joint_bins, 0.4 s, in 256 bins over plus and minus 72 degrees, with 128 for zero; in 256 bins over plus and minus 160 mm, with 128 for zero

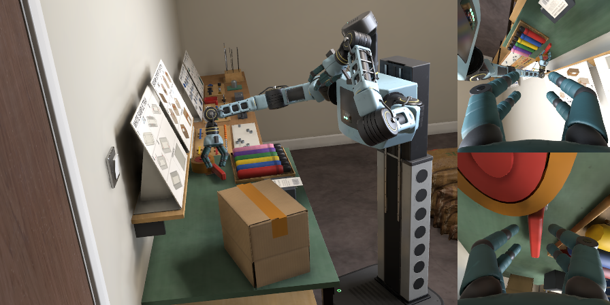R joints 56 61 -54 56 -83 81 -14, 536 -459 855, 15 37 -92, -99 -1 -16, 44, tips 18 -30 131, 19 30 131, -19 30 131, -19 -30 131. L joints 96 35 -33 128 112 -89 -59, 270 13 1273, 21 -72 -67, 96 28 0, 43, tips 19 30 131, 19 -29 131, -19 -30 131, -19 30 131. Torso joints 675. Base. Camera 1204 1582 1756, -32 -87 -37, -92 38 -11

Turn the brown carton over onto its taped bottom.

122 152 132 165 138 129 145 100 128 128 128 128 128 128 128 128 128 128 128 128 128 128 128 128 128 128 128 99 128 128 128 128 128 128 128 128 128 128 128 128 128 128 128 128
